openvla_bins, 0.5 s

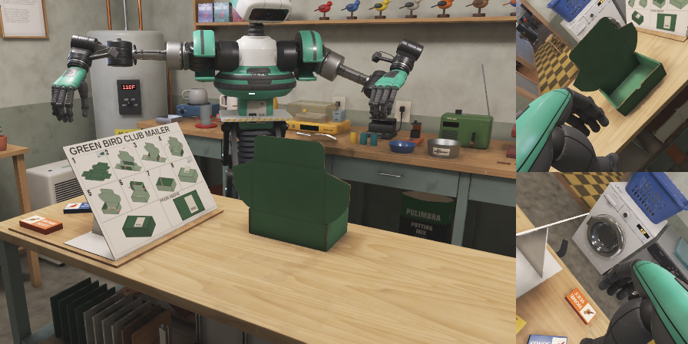R -523 -165 1318, 0 96 28, -19 27 -94, 68, tips 15 6 125, 21 88 125, 4 88 125, -12 89 122, -27 88 110. L 370 -175 1378, -5 97 23, 70 -13 70, 36, tips 15 -21 124, 21 -72 125, 4 -73 126, -12 -73 121, -28 -75 110. Base. Camera 522, 0 -96 -28

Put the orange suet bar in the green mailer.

128 128 128 128 128 128 179 128 128 128 128 128 128 128 128 128 128 128 128 128 128 128 128 128 128 128 128 128 96 128 128 128 128 128 128 128 128 128 128 128 128 128 128 128 124 114 136
